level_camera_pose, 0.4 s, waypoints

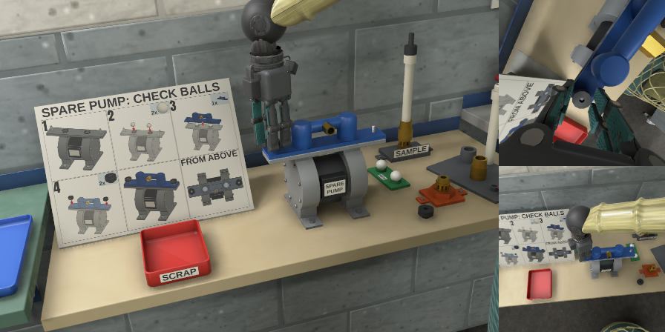R 14 418 958, 1 100 0, 53 -1 -85, 36. Camera 1406, -3 45 89, 100 8 0
R504604489501600500553499415036

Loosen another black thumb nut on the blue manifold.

R503604489501600500554499416019
